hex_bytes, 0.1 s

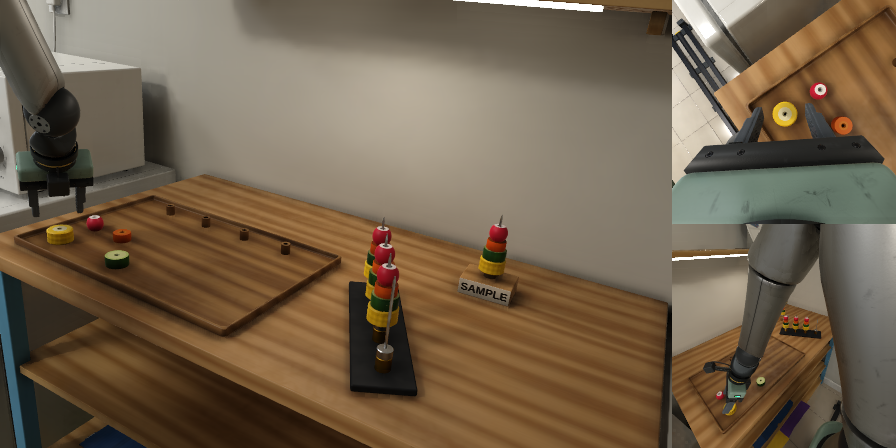R -467 382 966, -24 87 44, 88 0 48, 60. Base. Camera 454, 3 36 93, 100 -8 0

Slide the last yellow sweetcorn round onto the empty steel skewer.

7FB800817800800800744800800800
